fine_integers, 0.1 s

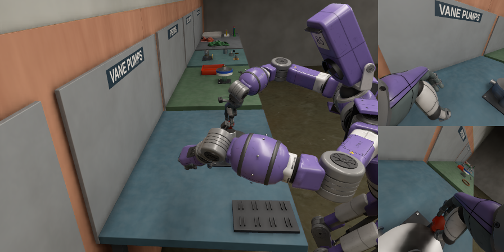R 571 -161 117, 0 0 -100, 40 -92 0, 32, tips 12 23 124, 24 70 125, 5 70 125, -10 43 55. L 575 347 193, -5 -57 -82, -100 9 0, 53, tips 15 -13 124, 24 -81 126, 6 -81 125, -10 -40 66. Base. Camera 326 1105 698, 31 -85 -42, -95 -31 -6
57121,-16072,11721,-30733,-6440,1,3217,1156,2298,12370,2399,6990,12486,498,7039,12516,-999,4300,5525,57511,34664,19284,17806,-19420,5604,5261,1524,-1298,12441,2378,-8060,12554,621,-8058,12548,-983,-4040,6571,0,0,0

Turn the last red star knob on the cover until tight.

57140,-16074,11717,-31343,-1720,-6,1684,1884,6279,10693,2092,4836,11789,496,4907,11653,-995,4256,5561,57551,34669,19258,17800,-19416,5611,5269,1509,-1298,12436,2398,-8103,12554,625,-8072,12552,-987,-4086,6491,14,24,5
